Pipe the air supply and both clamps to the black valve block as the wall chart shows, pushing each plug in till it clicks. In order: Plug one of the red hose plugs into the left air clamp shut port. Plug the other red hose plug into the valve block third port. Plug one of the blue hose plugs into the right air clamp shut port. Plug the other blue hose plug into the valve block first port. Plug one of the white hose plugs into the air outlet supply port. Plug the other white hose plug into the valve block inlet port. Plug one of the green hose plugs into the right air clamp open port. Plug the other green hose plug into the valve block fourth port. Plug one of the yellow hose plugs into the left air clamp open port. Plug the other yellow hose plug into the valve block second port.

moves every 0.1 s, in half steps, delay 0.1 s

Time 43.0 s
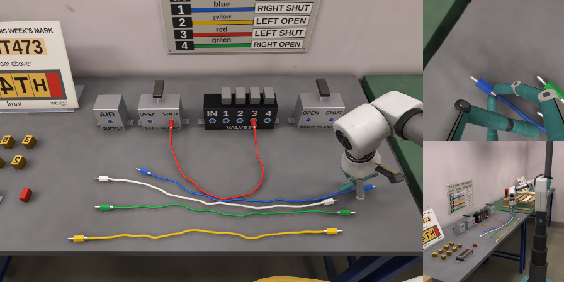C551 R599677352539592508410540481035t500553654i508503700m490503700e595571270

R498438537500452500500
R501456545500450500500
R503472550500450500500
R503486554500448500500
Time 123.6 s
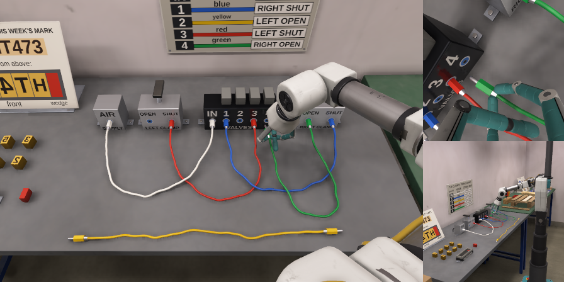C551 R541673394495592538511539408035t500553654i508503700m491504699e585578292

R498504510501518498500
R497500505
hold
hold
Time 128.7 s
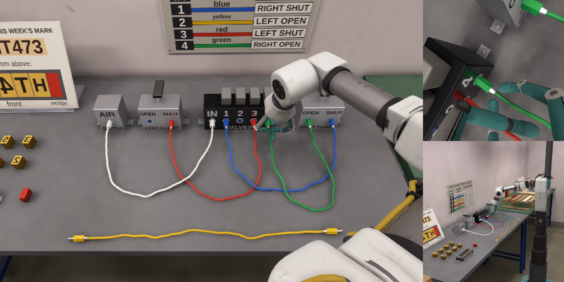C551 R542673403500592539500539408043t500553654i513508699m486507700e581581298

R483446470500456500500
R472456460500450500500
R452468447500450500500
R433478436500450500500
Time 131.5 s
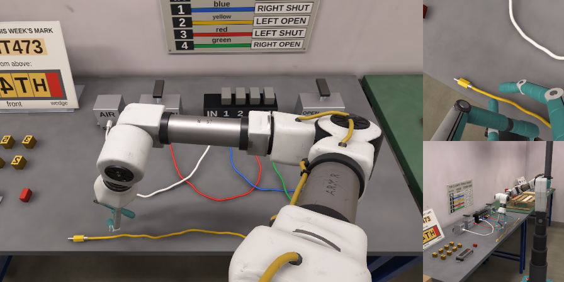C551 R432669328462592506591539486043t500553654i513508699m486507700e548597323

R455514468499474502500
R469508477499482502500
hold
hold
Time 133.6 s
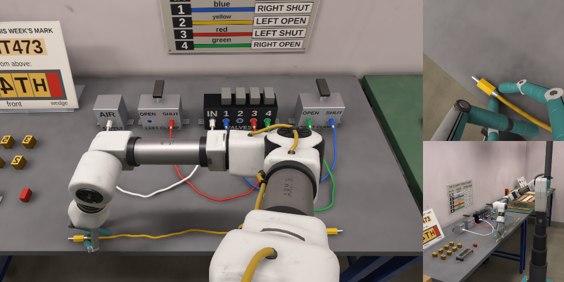C551 R416683321461592499592539502043t500553654i513507699m487507700e533607325

Rm500501500
Ri502501501m500502500
Ri502502502m499503501
Ri503503502m499504501
Ri504504502m499505502
Ri484492496m517493496
hold
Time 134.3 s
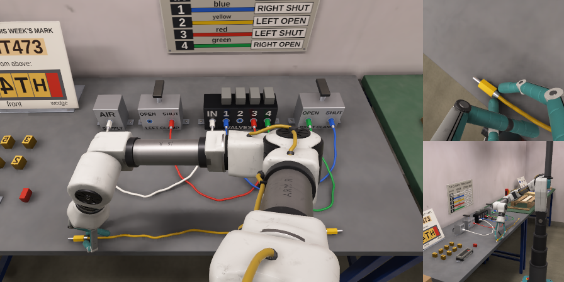C551 R416683321461592499592540502042t500553654i513507699m487507699e532607325

Ri487493497m511494498
Ri488500498m509501499
hold
hold
hold
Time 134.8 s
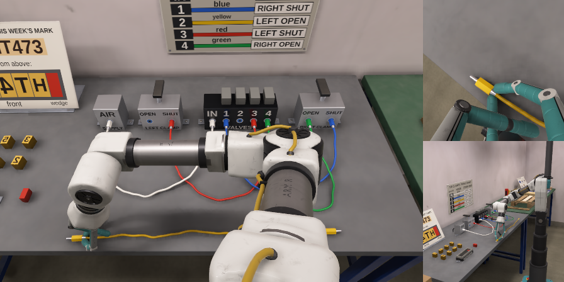C551 R416684321460592499592540502034t500553654i509502700m492503700e532607325

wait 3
R501480498501504498500
R501456503501508498500
R506434516500522500500
R512424530500536500500
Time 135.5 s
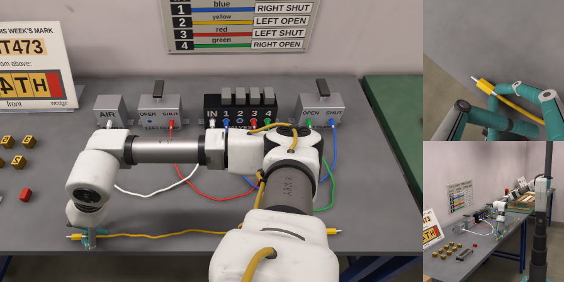C551 R416680322461592500592539499035t500553654i508504700m491505700e532606326

R520430547500546500500
R525440560501550498500
R530456573501550498500
R531470585500552500500e523478502
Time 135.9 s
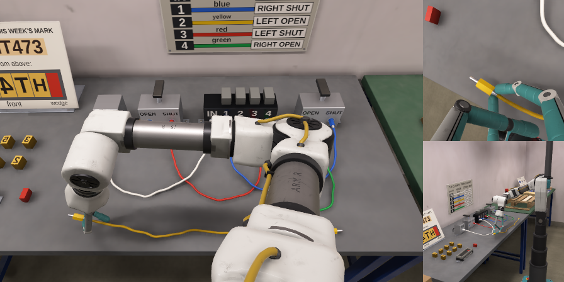C551 R419670330462592509589539477035t500553654i508504700m491505700e535602327

R533484595500552500500
R534492602500552500500
R533496608501552498500
R532498612503552499500
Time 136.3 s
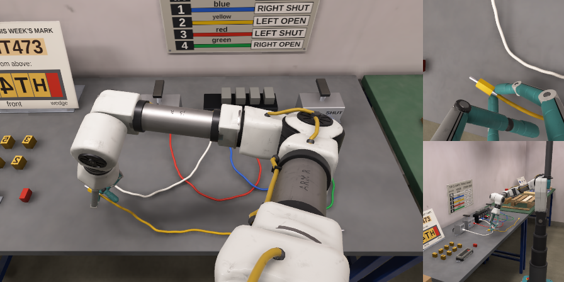C551 R425667346466592519579539453035t500553654i508504700m491505701e538599327

R528498615503552499500
R524498615503552499500
R518496612500552500500
R515498609502552501500
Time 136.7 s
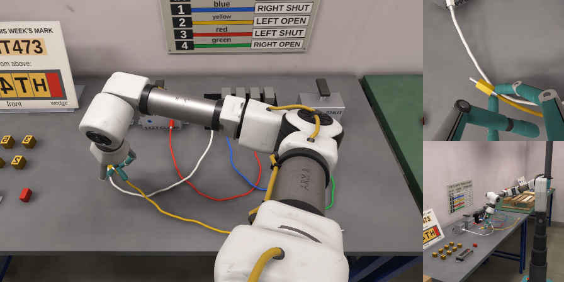C551 R431667366474592528563539432035t500553654i508504700m491505701e537599328

R519502601502554501500
R527506594503554499500
R537514586501552498500
R546522577501552498500
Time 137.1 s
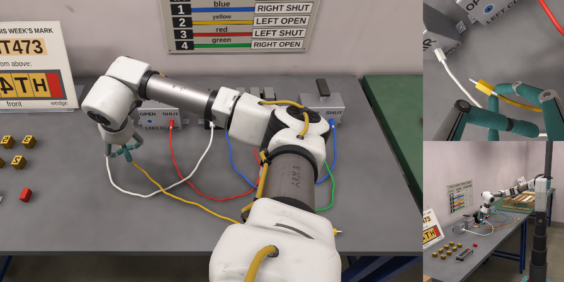C551 R435668383483592535540539417035t500553654i508504700m491505701e532599330

R551528566500552500500
R552530555502552501500
R542524542503546499500
R530518530503538499500
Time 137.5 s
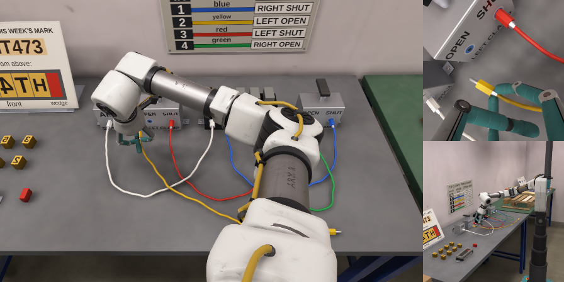C551 R443672393492592538518538409035t500553654i508504700m491505701e530600330

R518510519501528498500
R507504512500520500500
hold
R501500503
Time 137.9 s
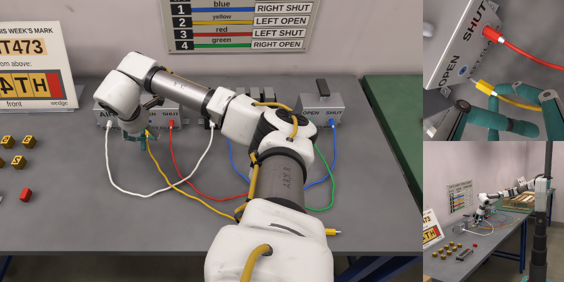C551 R447675398500592539501539408035t500553654i508504700m491505701e528601330

hold
hold
hold
R501494507
R502492519
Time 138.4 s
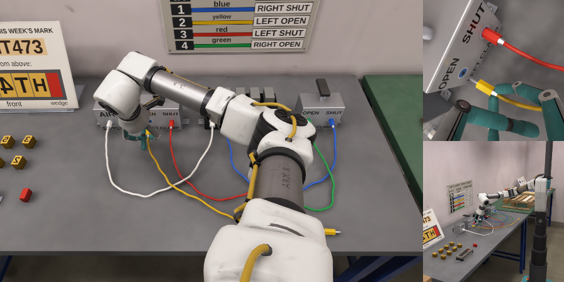C551 R448675398500592539499539408035t500553654i508504700m491505701e527601330

R501492522
R500494520
R498496514
R497496512
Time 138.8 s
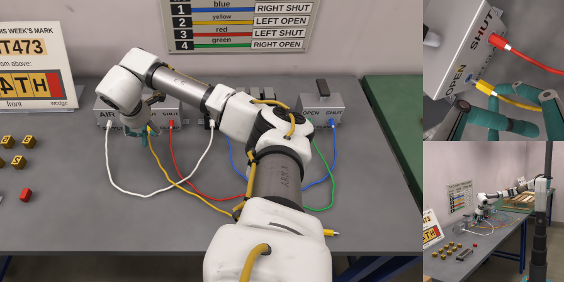C551 R448674401500592539499539408035t500553654i508504700m491505701e526601331

R496496509
R492494507
R491492509
R492492512
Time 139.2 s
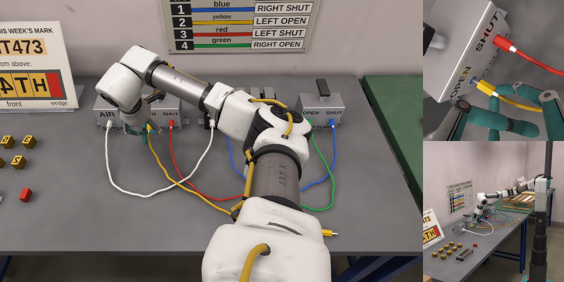C551 R448674403500592539499539408036t500553654i508505701m491506701e525600331

R494492517
R498490523
R500490529
R501488531
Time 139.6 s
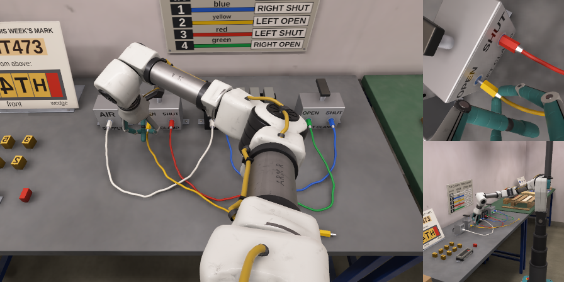C551 R447673405500592538500538408040t500553654i508510701m491510701e524600332

R501490531i489492496m510493496
R500490533i489489495m510490496
R501490536i490486495m509487496
R503490537504502500500i491483495
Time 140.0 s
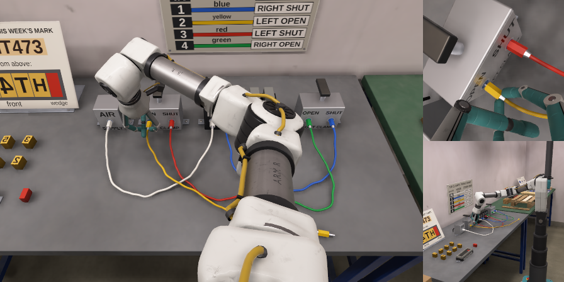C551 R447672408500593537500537407047t500553654i508517701m491516702e522599333

Ri489485495m510487496
R503494521
R502500505
R500506487
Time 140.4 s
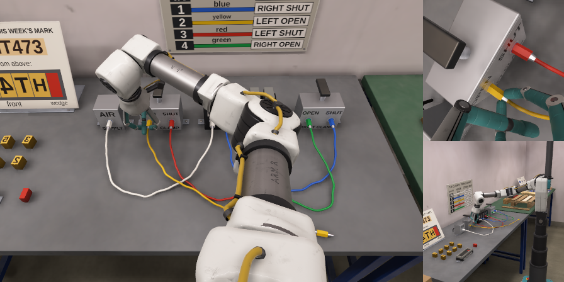C551 R447672410500593537499537407051t500553654i508519701m491519702e521598333

R500510476
R498512471
R499508473
R498506477i489496496m511497497
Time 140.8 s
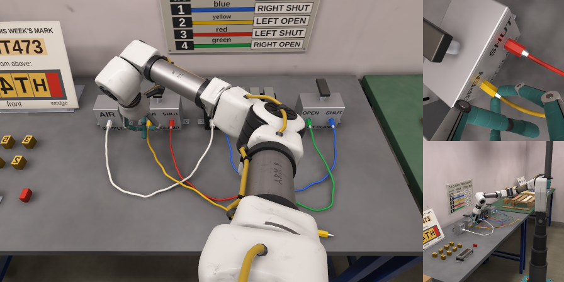C551 R447673407500592539499539408039t500553654i508509700m490509701e523599332

R498502481i489501497m511502497
Ri490504498m510505498
hold
Ri489502498m509504498
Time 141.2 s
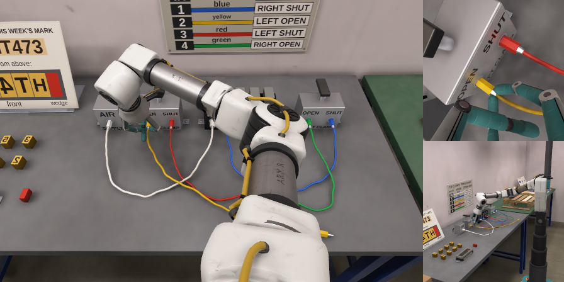C551 R447674405500592540499540408035t500553654i508504700m491505700e524600332

Ri488501497
hold
Ri507504500m493504500
Ri511507500m490506500
Ri512507500m488508500
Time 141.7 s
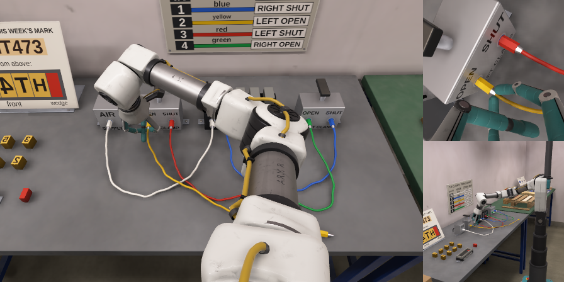C551 R447674405500592540499540408036t500553654i508504700m491506700e524600332

Ri505502500m497501500
Ri498498499m503497499
Ri495497499m506496499
Ri496498500
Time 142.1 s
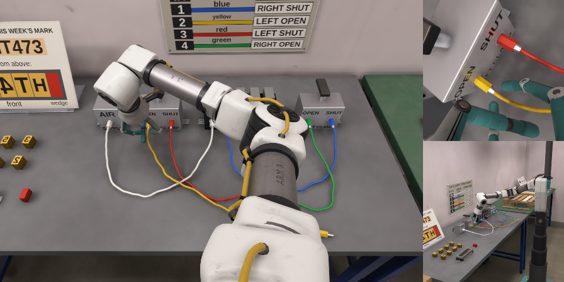C551 R447674404500592539499539408047t500553654i516509700m484509700e524600332

Rm502499500
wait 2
R499480497500504500500
R498462495500510500500
R498446490500522500500
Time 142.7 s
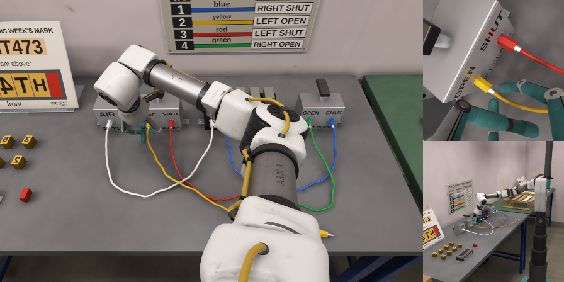C551 R447674404501592539498539408043t500553654i513508700m487508700e524600332

R500444485500536500500
R507448477500544500500
R514456469500548500500
R528466458498550499500
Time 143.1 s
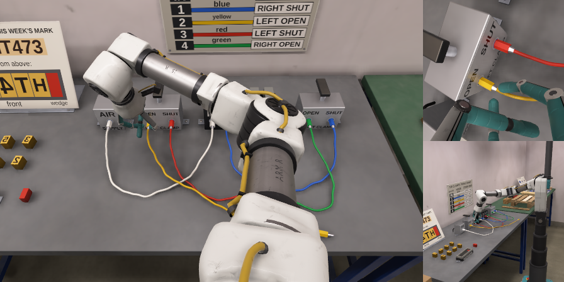C551 R448667403505592539487539409043t500553654i513508700m487508700e523597333

R543476450498550499500
R561484440499552497500
R576490432501550498500e552492489
R592494426501548498500e569482486
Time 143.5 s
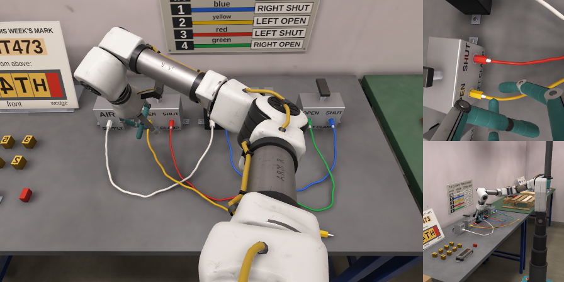C551 R453662396515592535462539416043t500553654i513508700m487508700e524597333

R603496422500546500500e583470483
R608498420498544499500e590470478
R611498419498540499500e591478470
R612498422498538499500
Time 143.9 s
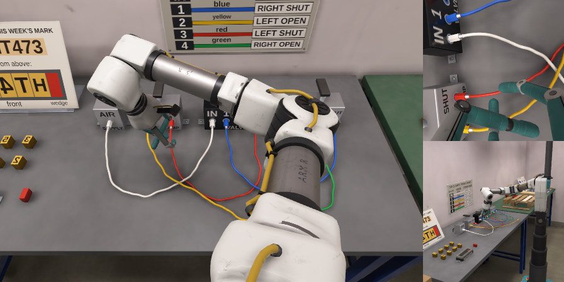C551 R471661383525592530440539431043t500553654i513508700m487508700e536594330

R612498422498536499500
R612498422498536499500
R613498423498534499500
R615498424498534499500
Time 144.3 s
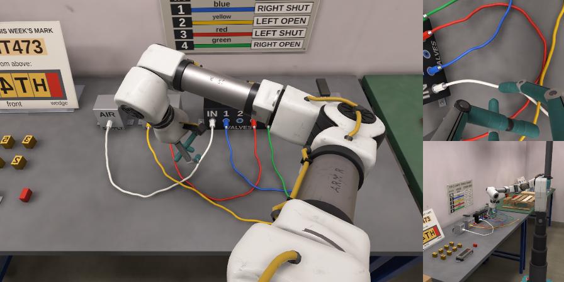C551 R489661370530592524427539444043t500553654i513508700m487508700e551592323

R615498424498532499500
R615498424498534499500
R613498423498534499500
R612500424498536499500
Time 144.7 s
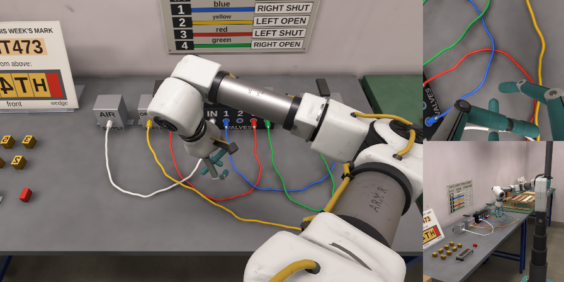C551 R506661359534592519419539457043t500553654i513508700m487508700e566590312

R614506425498536499500
R614514425498536499500
R612520426500538500500
R610528425500542500500
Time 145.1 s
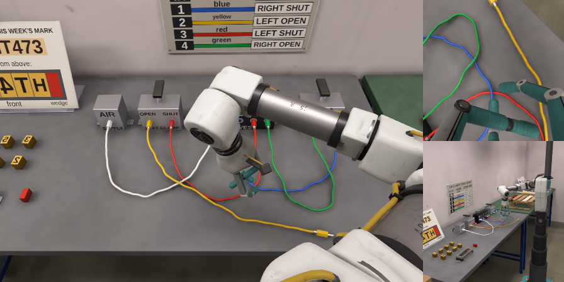C551 R525662347536592511412538473043t500553654i513508700m487508700e579586298

R607534426500544500500
R600536432498548499500
R590536438498548499500
R571530452500544500500
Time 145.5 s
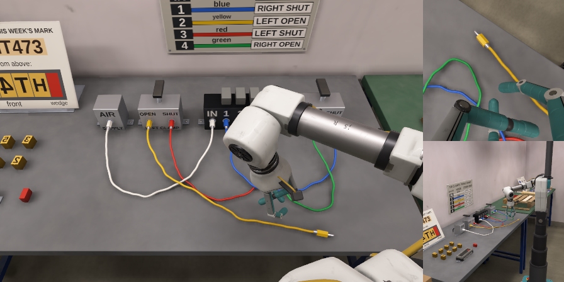C551 R545668333538592501408538497043t500553654i513508700m487508700e589580284

R554522465501536498500
R536512475500526500500
R524506482500518500500
R512502488
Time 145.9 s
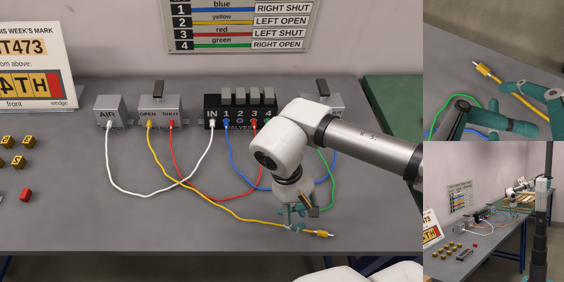C551 R554672327538592494409538515043t500553654i513508700m487508700e592576278

hold
hold
hold
hold
R509518495
